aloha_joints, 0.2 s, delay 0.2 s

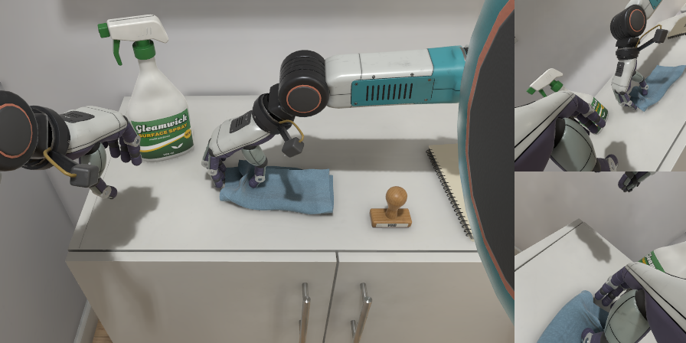R joints 68 53 -76 96 72 -46 2, 583 -183 24, 1 1 -100, 76 65 2, 43, tips 15 16 121, 21 75 123, 4 74 123, -13 73 120, -28 74 108. L joints 82 32 -74 88 88 -54 -13, 601 -7 157, 6 -13 -99, -43 89 -14, 42, tips 15 -19 122, 21 -76 123, 4 -77 123, -12 -77 119, -27 -79 107. Torso joints 355. Camera 161 149 589, 52 -47 -71, -69 -72 -3
[1.433, 0.560, -1.293, 1.539, 1.531, -0.945, -0.222, 0.45, 0.015, -0.019, 0.122, 0.021, -0.076, 0.123, 0.004, -0.077, 0.123, -0.012, -0.077, 0.119, -0.027, -0.079, 0.107, 1.189, 0.922, -1.320, 1.671, 1.262, -0.811, 0.030, 0.46, 0.015, 0.016, 0.121, 0.021, 0.075, 0.123, 0.004, 0.074, 0.123, -0.013, 0.073, 0.120, -0.028, 0.074, 0.108, 0.355]

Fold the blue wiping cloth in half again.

[1.433, 0.561, -1.293, 1.539, 1.532, -0.945, -0.222, 0.46, 0.015, -0.019, 0.122, 0.021, -0.076, 0.123, 0.004, -0.076, 0.123, -0.012, -0.078, 0.119, -0.027, -0.079, 0.107, 1.208, 0.914, -1.311, 1.672, 1.269, -0.834, 0.036, 0.41, 0.015, 0.020, 0.122, 0.021, 0.074, 0.123, 0.004, 0.074, 0.123, -0.013, 0.074, 0.120, -0.027, 0.076, 0.107, 0.355]
